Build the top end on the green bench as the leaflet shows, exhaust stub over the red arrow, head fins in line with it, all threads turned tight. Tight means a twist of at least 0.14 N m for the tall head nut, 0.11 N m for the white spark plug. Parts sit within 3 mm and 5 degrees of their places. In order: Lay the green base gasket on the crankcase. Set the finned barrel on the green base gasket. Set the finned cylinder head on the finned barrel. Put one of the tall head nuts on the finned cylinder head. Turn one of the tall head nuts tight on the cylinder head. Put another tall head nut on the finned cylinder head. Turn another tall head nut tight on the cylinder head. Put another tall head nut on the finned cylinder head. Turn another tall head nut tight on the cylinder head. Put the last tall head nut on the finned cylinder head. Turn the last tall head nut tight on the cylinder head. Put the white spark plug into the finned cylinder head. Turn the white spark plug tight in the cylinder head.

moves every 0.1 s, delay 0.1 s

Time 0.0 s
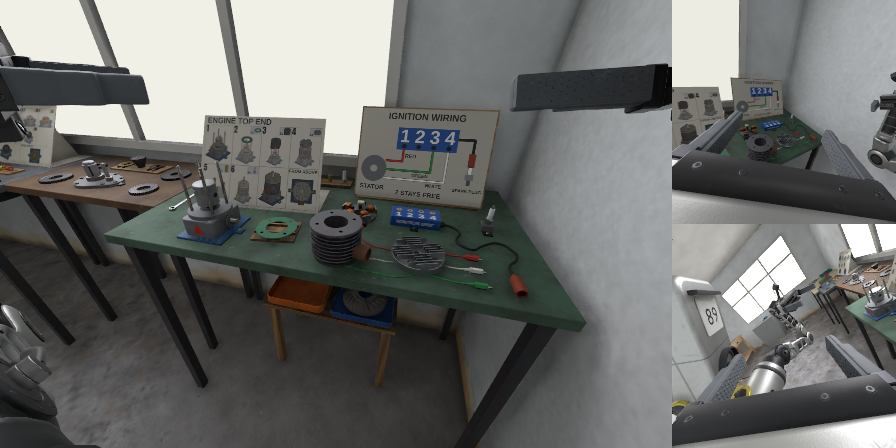C531 R524497284401507512514541590110e580564263 L450502322578506562562504421110e395569296 E530531

hold
B500500502
B500500507
B500500514
B500500521
B500500528
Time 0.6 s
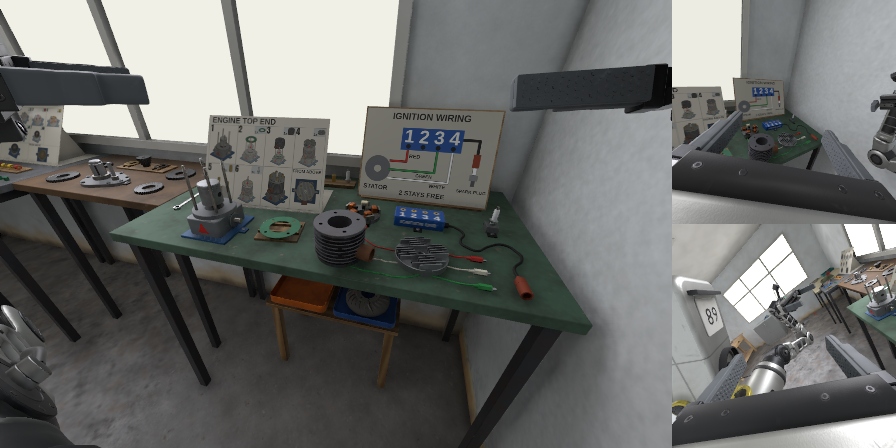C531 R524497284401507512514541590110e580564263 L450502322578507562562504421110e395569296 E530531

L499500500 B500500535
B500500542
R499500500 B500500548
B500500553
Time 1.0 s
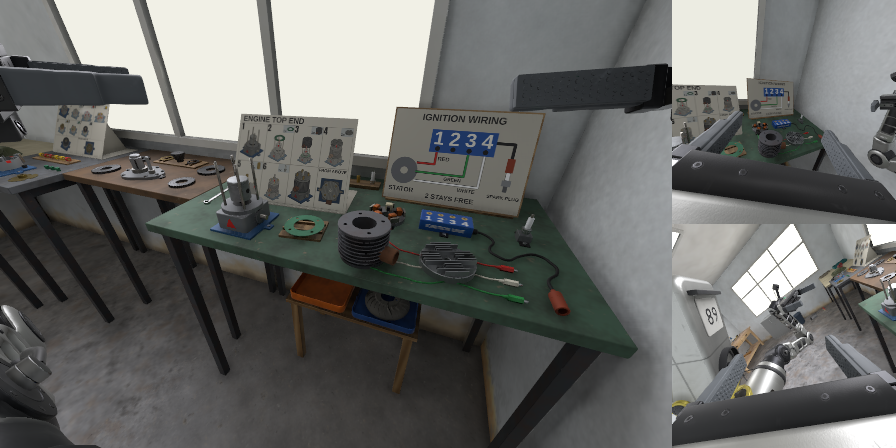C531 R524497284401507512514541590110e580564263 L450502322578506562562504421110e395569296 E530531

B500500559
B500500564
B500500569
L499500499 B500500572
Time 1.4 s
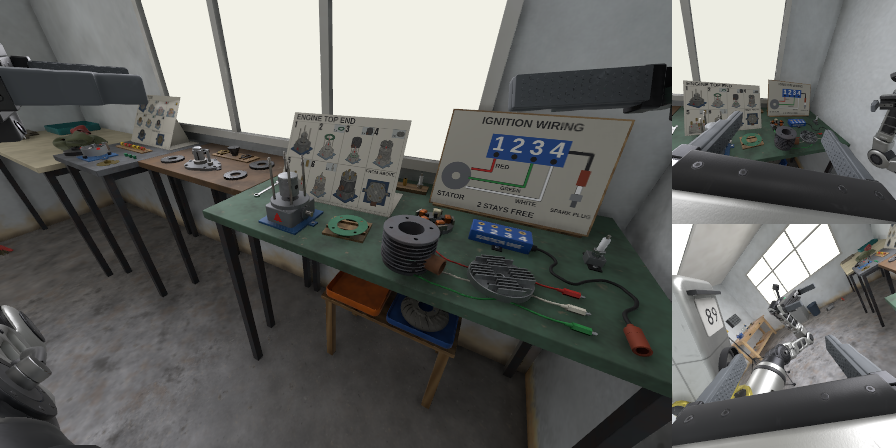C531 R524497284401507512514541590110e580564263 L450502322578506562562504421110e395569296 E530531

B500500576
B500500579
B500500582
B500500584
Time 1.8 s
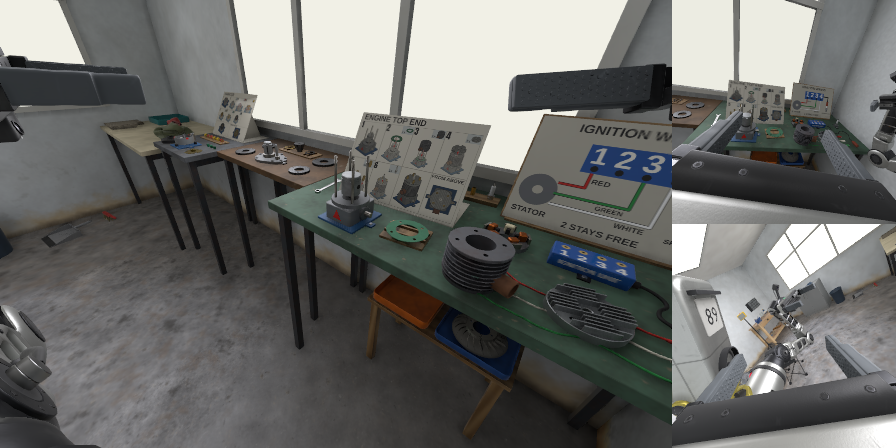C531 R524497284401507512514541590110e580564263 L449502322578506562562504421110e395569296 E530531

B500500585
B500500586
B500500586
B500500586
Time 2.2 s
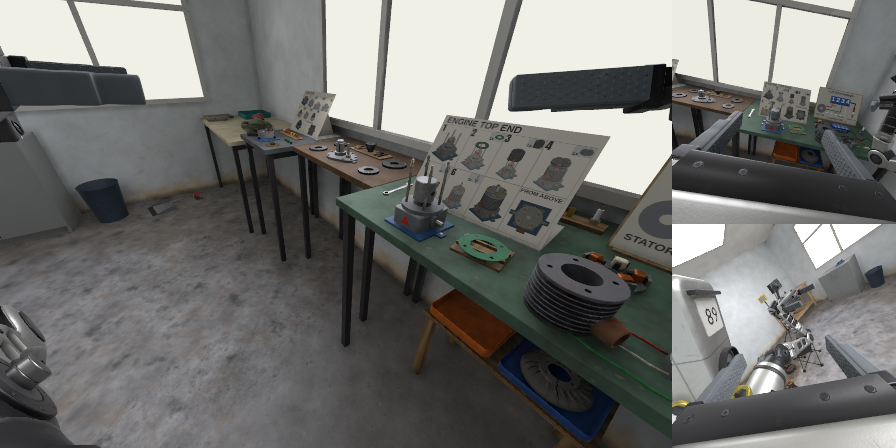C531 R524497284401507512514541590110e580564263 L449502322578506562562504421110e395569296 E530531

B500500584
B500500583
R500500500 B500500581
B500500578
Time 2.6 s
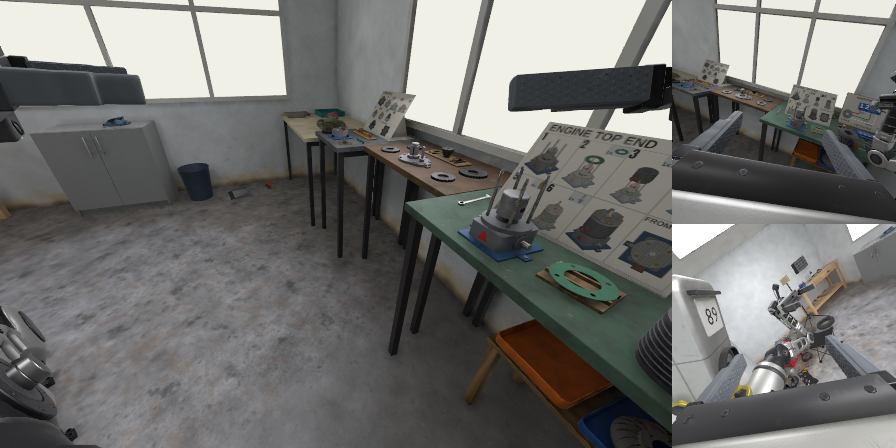C531 R524497284401507512514541590110e580564263 L449502322578506562562504421110e395569296 E530531

B500500574
B500500570
B500500566
B500500561
